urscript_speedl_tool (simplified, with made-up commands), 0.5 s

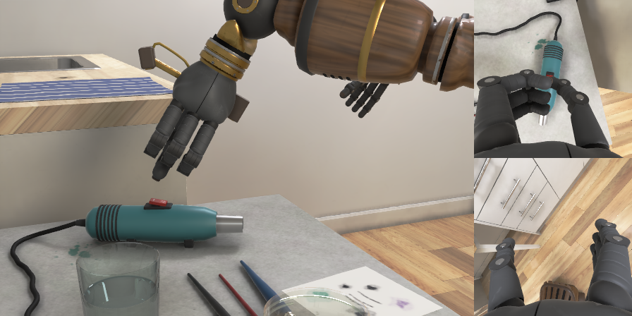R 280 199 1380, -68 73 -2, 37 37 85, 126, tips 0 -75 145, 23 74 147, 0 74 147, -23 74 147. L -99 188 708, -52 86 -1, -4 0 100, 0, tips 0 0 145, 23 -11 108, 0 -11 108, -23 -11 108. Camera 288, 0 24 97, 100 1 0

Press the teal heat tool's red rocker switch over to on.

right: speedl(in_tool([0.000, 0.000, 0.000, 0.00, 0.00, 0.00]), a=5)
right: rq_move(0)
right: set_thumb([0.000, 0.000, 0.000])
right: set_index([0.000, 0.000, 0.000])
right: set_middle([0.000, 0.000, 0.000])
right: set_ring([0.000, 0.000, 0.000])
left: speedl(in_tool([-0.017, -0.002, 0.062, 0.00, 0.00, 0.00]), a=5)
left: rq_move(255)
left: set_thumb([0.000, 0.000, 0.000])
left: set_index([0.000, 0.000, 0.000])
left: set_middle([0.000, 0.000, 0.000])
left: set_ring([0.000, 0.000, 0.000])
